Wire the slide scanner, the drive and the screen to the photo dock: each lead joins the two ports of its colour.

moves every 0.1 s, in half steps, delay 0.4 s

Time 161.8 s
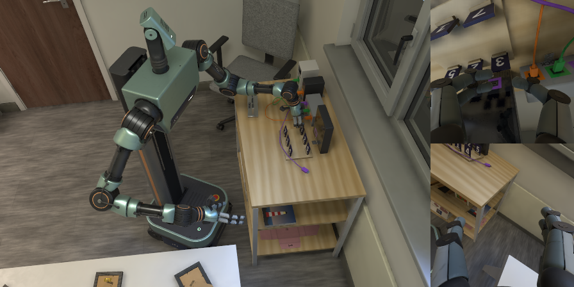C551 R485857442582549530551462423126t500425646i512574647m488574647e361812440 L580869573534594495529495596029t500524629i512478630m488477630e489827610

L489508397504526516500
L489516397505526518500
L491526405507524517500
L492538412506522515500
L492546423504520512500
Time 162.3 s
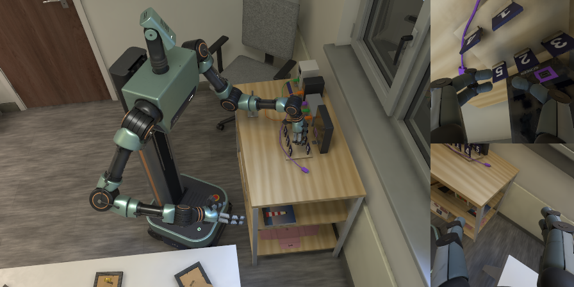C551 R485857442582549530551462423126t500425646i512574647m488574647e361812440 L577870544525596489552496585029t500524629i512478630m488477630e490828585

L493546447501514506500
L495538469501508502500
L497528486500504500500
L496516497
L498506501
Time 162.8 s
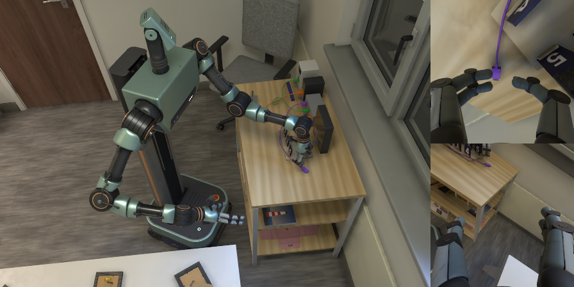C551 R485857441582549530551462423126t500425646i512574647m488574647e361812440 L575880519509599491569500572029t500524629i512478630m488477630e499817564

hold
L499498503
hold
hold
hold
